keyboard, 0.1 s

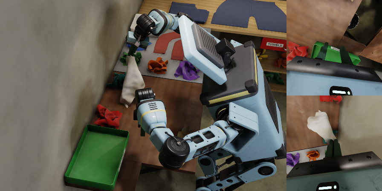R -37 1075 1534, -35 93 11, -94 -34 -8, 2. L 30 1217 1126, -1 100 0, -2 0 -100, 39. Base. Camera 1387, 2 67 75, 100 -3 0

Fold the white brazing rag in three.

R> d8 r14 s3 k1 e2 j1 x2
